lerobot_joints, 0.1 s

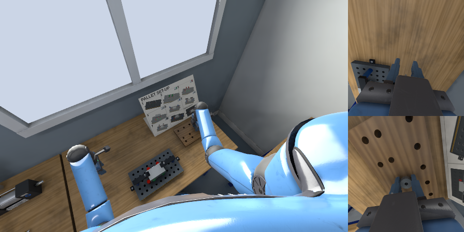R joints 12 21 65 0 -85 -108, 546 -309 35, 0 1 -100, 99 11 0, 29. L joints 15 -3 111 0 -108 92, 397 302 120, -1 0 -100, 95 30 -1, 34. Torso joints 845. Base. Camera 100 -20 901, 55 -16 -82, -27 -96 0
{"right_j1.pos": 11.5, "right_j2.pos": 20.6, "right_j3.pos": 64.6, "right_j4.pos": 0.4, "right_j5.pos": -85.2, "right_j6.pos": -107.8, "right_grip.pos": 31, "left_j1.pos": 15.2, "left_j2.pos": -3.3, "left_j3.pos": 110.5, "left_j4.pos": -0.1, "left_j5.pos": -107.7, "left_j6.pos": 92.2, "left_grip.pos": 36, "t1.pos": 845.3, "forward.pos": 0.0, "left.pos": 0.0, "turn_left.pos": 0.0}

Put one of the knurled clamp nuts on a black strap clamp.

{"right_j1.pos": 10.8, "right_j2.pos": 19.2, "right_j3.pos": 68.3, "right_j4.pos": 0.4, "right_j5.pos": -87.5, "right_j6.pos": -109.1, "right_grip.pos": 0, "left_j1.pos": 15.3, "left_j2.pos": -3.3, "left_j3.pos": 110.6, "left_j4.pos": -0.1, "left_j5.pos": -107.7, "left_j6.pos": 92.1, "left_grip.pos": 36, "t1.pos": 845.3, "forward.pos": 0.1, "left.pos": 0.1, "turn_left.pos": 0.0}
